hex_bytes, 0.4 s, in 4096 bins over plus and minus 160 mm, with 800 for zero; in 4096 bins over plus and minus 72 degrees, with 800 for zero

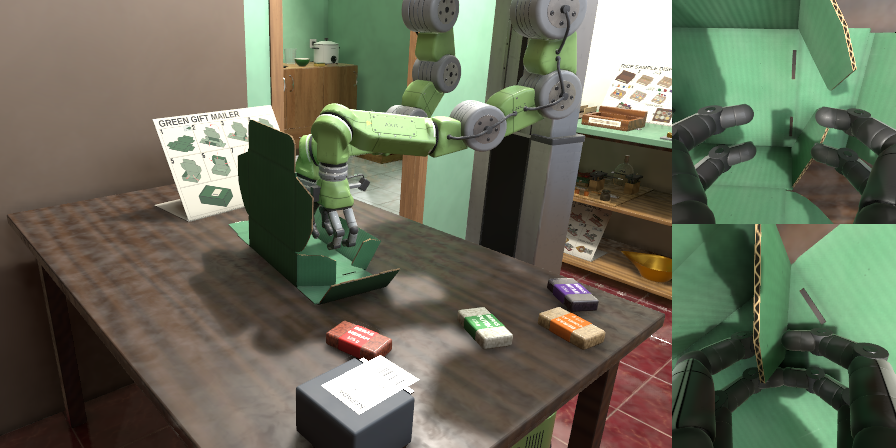R -130 535 1270, -35 92 -17, 3 20 98, 0, tips 18 -9 131, 18 6 129, -18 4 129, -18 -6 129. L -4 460 1110, -2 100 4, 50 4 -86, 48, tips 18 32 131, 18 -32 131, -18 -32 131, -18 33 131. Base. Camera 544, 1 35 94, 100 -2 0

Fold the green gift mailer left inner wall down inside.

8097FE7F28008657EAFFF800800800800800800800800800800800800818BE47788957FE7F69E3800800800800800800800800800800800800800800800
